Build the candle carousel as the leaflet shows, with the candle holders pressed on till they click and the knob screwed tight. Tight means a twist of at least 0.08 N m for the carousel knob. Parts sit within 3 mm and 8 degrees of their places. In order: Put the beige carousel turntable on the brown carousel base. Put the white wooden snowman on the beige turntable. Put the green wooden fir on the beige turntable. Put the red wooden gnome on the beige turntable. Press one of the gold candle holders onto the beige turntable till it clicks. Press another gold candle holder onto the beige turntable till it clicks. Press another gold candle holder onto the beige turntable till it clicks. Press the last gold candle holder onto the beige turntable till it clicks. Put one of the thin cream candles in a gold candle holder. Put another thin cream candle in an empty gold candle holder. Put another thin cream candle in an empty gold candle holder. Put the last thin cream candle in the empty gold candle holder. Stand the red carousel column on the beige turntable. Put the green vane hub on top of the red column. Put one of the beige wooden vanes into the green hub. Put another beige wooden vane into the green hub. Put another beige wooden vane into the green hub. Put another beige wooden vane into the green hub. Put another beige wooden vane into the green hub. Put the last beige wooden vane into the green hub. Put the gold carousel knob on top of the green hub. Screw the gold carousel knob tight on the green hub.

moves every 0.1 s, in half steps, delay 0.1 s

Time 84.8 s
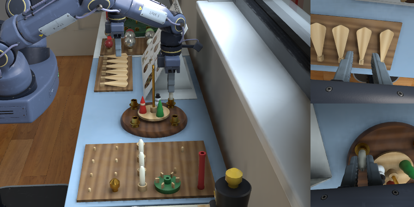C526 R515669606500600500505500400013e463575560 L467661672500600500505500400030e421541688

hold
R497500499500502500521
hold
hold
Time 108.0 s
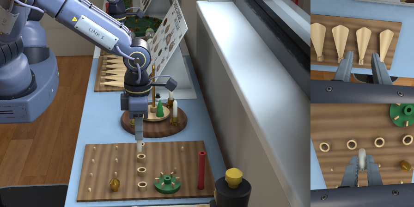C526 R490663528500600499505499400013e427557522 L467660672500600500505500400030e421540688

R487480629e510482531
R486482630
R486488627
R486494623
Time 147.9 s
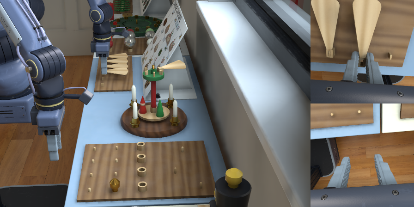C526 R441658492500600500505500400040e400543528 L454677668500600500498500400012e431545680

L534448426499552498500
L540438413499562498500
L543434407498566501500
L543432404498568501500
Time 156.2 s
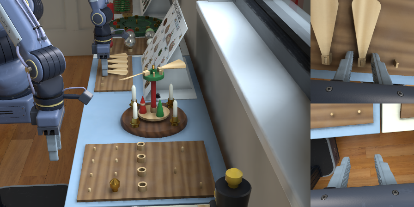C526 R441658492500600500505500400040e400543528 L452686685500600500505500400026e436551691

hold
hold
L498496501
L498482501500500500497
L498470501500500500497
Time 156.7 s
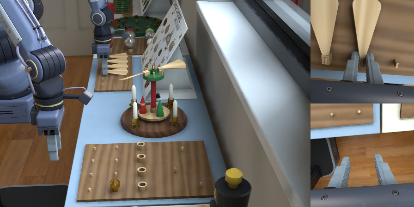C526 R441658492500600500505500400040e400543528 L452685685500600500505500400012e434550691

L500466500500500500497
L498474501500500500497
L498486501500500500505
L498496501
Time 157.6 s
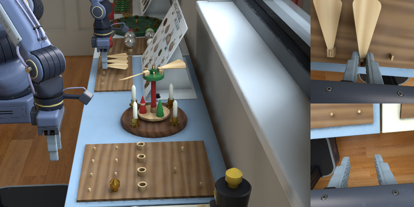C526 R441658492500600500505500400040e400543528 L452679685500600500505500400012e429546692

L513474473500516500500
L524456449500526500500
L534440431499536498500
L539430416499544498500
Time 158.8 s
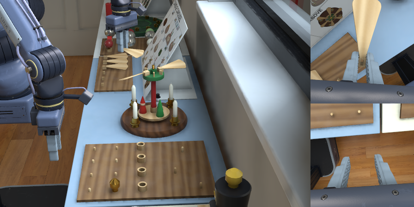C526 R441658492500600500505500400040e400543528 L477643635500600498429498430012e427542680

L552456396497544499500
L552460396497542499500
L554464395497542499500
L555468392499542498500
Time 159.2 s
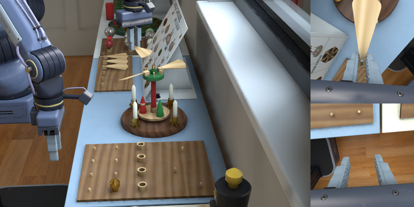C526 R441658492500600500505500400040e400543528 L488634613499600497410497456012e438549668

L555476392499542498500
L551488390497540499500
L546504397497536499500
L532524420499528498500
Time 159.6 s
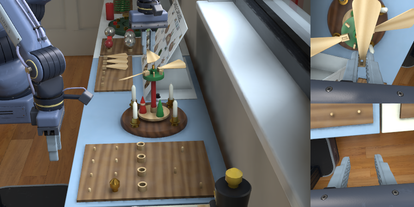C526 R441658492500600500505500400040e400543528 L499632590497600497401497483012e448564649

L518538443499520498500
L508536469
L501526487
L499512498499500498500
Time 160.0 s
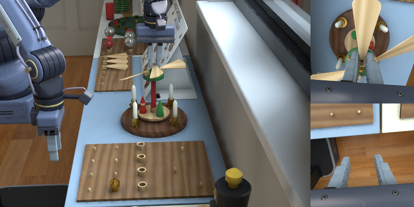C526 R441658492500600500505500400040e400543528 L502639581497600497400497492012e450572641

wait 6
L497498502
hold
hold
hold
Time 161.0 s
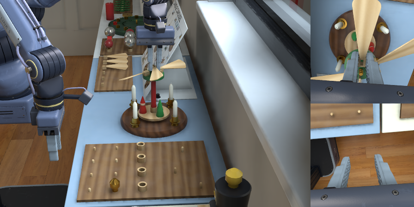C526 R441658492500600500505500400040e400543528 L501640581498600496400497492012e450572641

L498500504503502498500
L496504505507502496500
L495512503507502496500
L497516502
L497518502
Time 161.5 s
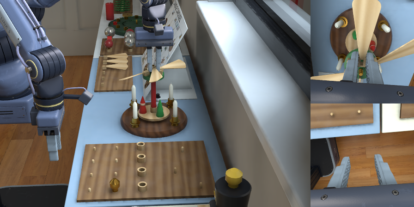C526 R441658492500600500505500400040e400543528 L501641581500600500400500494012e450572640

L499518503
hold
hold
L497498502
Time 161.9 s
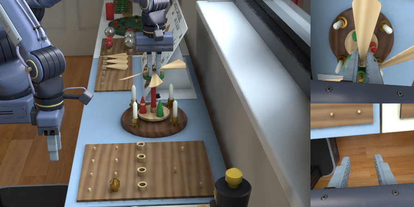C526 R441658492500600500505500400040e400543528 L501644582500600500400500494012e450573640

hold
hold
L498498501500500500515
L498498501500500500505
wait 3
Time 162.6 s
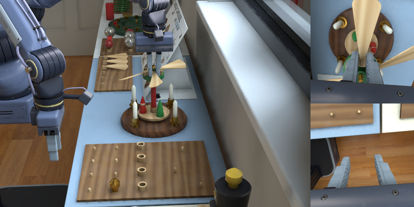C526 R441658492500600500505500400040e400543528 L501644581500600500400500494016e450573640

hold
hold
hold
hold
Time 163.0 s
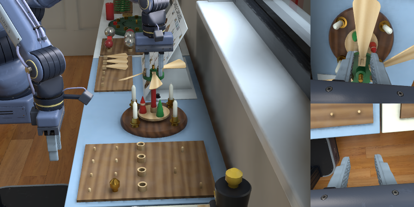C526 R441658492500600500505500400040e400543528 L501644581500600500400500494017e450573640

hold
hold
L496484505
L494464509499498498500
L487444527499492498500
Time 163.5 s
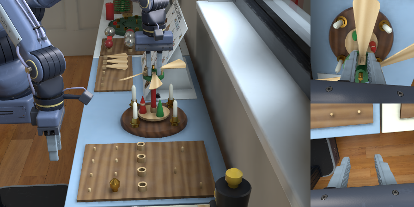C526 R441658492500600500505500400040e400543528 L501641582500600500400500493017e449571641

L477436550500486500513
L466454581500476500500
L455480604500470500500
L449504618500466500500
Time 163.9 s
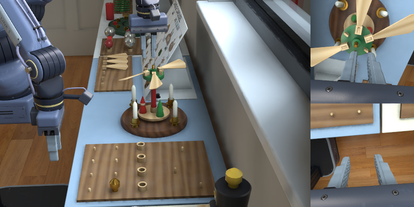C526 R441658492500600500505500400040e400543528 L495633597501600500403501478022e443557655

L449520618501466502500
L450530615501468502500
L449538618501468502500
L450540615500466500500
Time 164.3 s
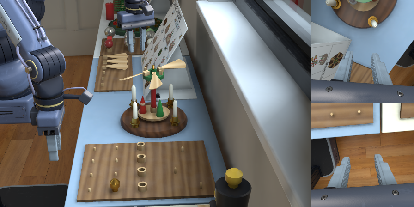C526 R441658492500600500505500400040e400543528 L485638621500600500411500455030e434547672

L450544615500464500500
L450544615500464500500
L450544612501464502500
L452544611501462502500
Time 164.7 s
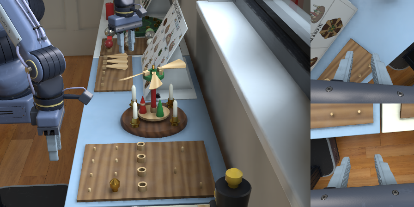C526 R441658492500600500505500400040e400543528 L475648645500600500425500433030e425542684

L452546611500460500500
L452546611500456500500
L452548611500454500500
L452550611500450500500
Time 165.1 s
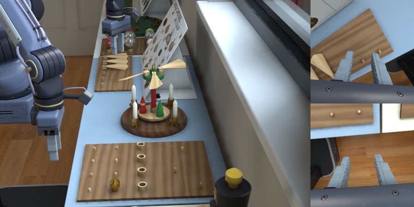C526 R441658492500600500505500400040e400543528 L465658668500600500450500414030e419541692

L449552610500446500500
L452552604500446500500
L454556603500446500500
L462554586500454500500
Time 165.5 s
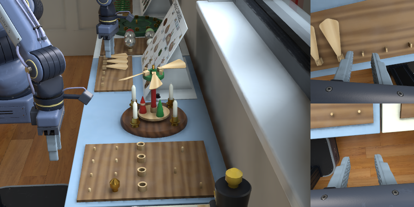C526 R441658492500600500505500400040e400543528 L456669689500600499486499401030e419542698

L469548567503464501500
L479538542503478501500
L490528521500488500500
L495516508
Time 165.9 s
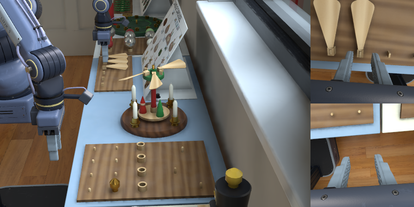C526 R441658492500600500505500400040e400543528 L451678699500600500505500400030e424546701

hold
L498500501
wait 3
L499500498
hold
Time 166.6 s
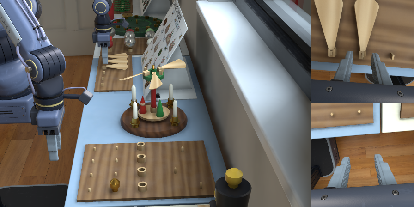C526 R441658492500600500505500400040e400543528 L451679700500600500505500400030e424547701

L499500498
hold
hold
L498514501
L498530501
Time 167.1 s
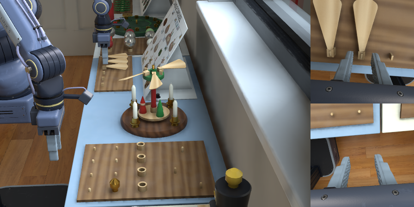C526 R441658492500600500505500400040e400543528 L451679699500600500505500400030e426547701

L498532501
L498524501
L498514501
hold
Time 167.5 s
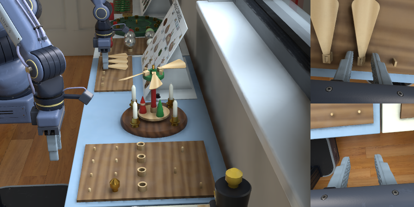C526 R441658492500600500505500400040e400543528 L451685699500600500505500400030e431551701

hold
L498498501500500500479
hold
hold
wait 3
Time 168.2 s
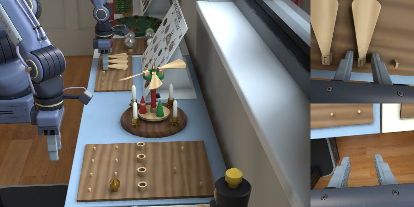C526 R441658492500600500505500400040e400543528 L451685699500600500505500400026e431551701

hold
hold
L498498501
L498484501500500500497
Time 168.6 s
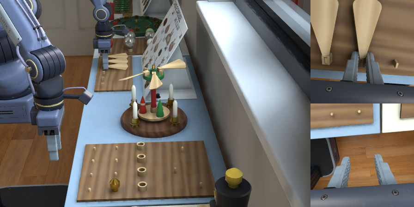C526 R441658492500600500505500400040e400543528 L451685699500600500505500400012e431551701

L498470501500500500497
L497466499502500499497
L497474499500500500497
L498486501500500500505
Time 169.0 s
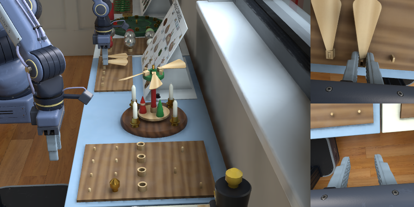C526 R441658492500600500505500400040e400543528 L451680699500600500505500400012e426547701

L501494502
hold
hold
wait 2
L506492484500494500500
